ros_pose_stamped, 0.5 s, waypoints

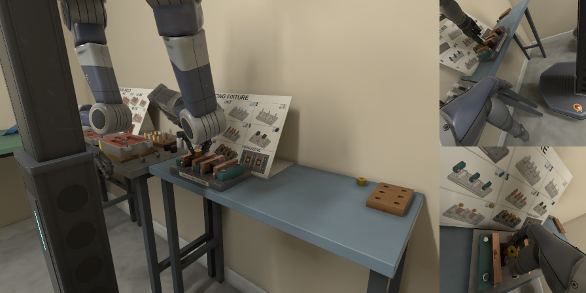R 352 75 902, 0 0 -100, 84 -54 0, 19, tips 16 29 124, 24 63 125, 6 64 125, -10 42 56, -22 41 51. L 53 322 837, 0 0 -100, -70 71 0, 96, tips 15 12 123, 21 -106 124, 4 -106 125, -13 -107 122, -28 -104 102. Base. Camera -251 -640 1203, 68 67 -30, 69 -72 -4
right_pose: {position: {x: 0.3523, y: 0.0747, z: 0.9016}, orientation: {x: 0.876, y: 0.482, z: -0.001, w: 0.001}}
right_gripper: {position: 0.0188}
right_thumb: {thumb_x: 0.0157, thumb_y: 0.0294, thumb_z: 0.1236}
right_index: {index_x: 0.0237, index_y: 0.0625, index_z: 0.1248}
right_middle: {middle_x: 0.0064, middle_y: 0.0639, middle_z: 0.1249}
right_ring: {ring_x: -0.0098, ring_y: 0.0424, ring_z: 0.0559}
right_little: {little_x: -0.0218, little_y: 0.0415, little_z: 0.0511}
left_pose: {position: {x: 0.0528, y: 0.3219, z: 0.8369}, orientation: {x: -0.378, y: 0.926, z: -0.001, w: 0.001}}
left_gripper: {position: 0.0960}
left_thumb: {thumb_x: 0.0151, thumb_y: 0.0120, thumb_z: 0.1231}
left_index: {index_x: 0.0211, index_y: -0.1057, index_z: 0.1242}
left_middle: {middle_x: 0.0040, middle_y: -0.1062, middle_z: 0.1253}
left_ring: {ring_x: -0.0125, ring_y: -0.1069, ring_z: 0.1215}
left_little: {little_x: -0.0281, little_y: -0.1044, little_z: 0.1022}
base: {forward: 0.0000, left: 0.0000, turn_left: 0.000}

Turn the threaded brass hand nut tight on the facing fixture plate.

right_pose: {position: {x: 0.3522, y: 0.0746, z: 0.9010}, orientation: {x: 0.763, y: 0.647, z: -0.004, w: -0.002}}
right_gripper: {position: 0.0222}
right_thumb: {thumb_x: 0.0157, thumb_y: 0.0269, thumb_z: 0.1239}
right_index: {index_x: 0.0236, index_y: 0.0648, index_z: 0.1250}
right_middle: {middle_x: 0.0069, middle_y: 0.0660, middle_z: 0.1251}
right_ring: {ring_x: -0.0100, ring_y: 0.0422, ring_z: 0.0558}
right_little: {little_x: -0.0215, little_y: 0.0415, little_z: 0.0511}
left_pose: {position: {x: 0.0529, y: 0.3221, z: 0.8369}, orientation: {x: -0.378, y: 0.926, z: 0.000, w: 0.001}}
